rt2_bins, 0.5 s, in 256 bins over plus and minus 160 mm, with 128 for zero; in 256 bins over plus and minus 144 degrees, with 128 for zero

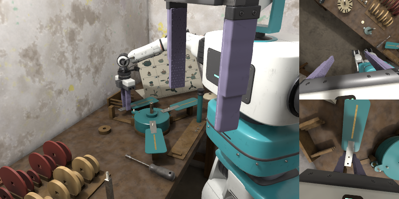R 292 -655 50, 1 0 -100, -32 95 -1, 27. L 362 251 493, 0 0 -100, 0 -100 0, 128. Base. Camera 509 522 626, -26 -87 -41, -95 30 -3

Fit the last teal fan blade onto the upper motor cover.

0 125 152 159 128 128 157 231 128 128 128 128 128 128 0 128 128 128
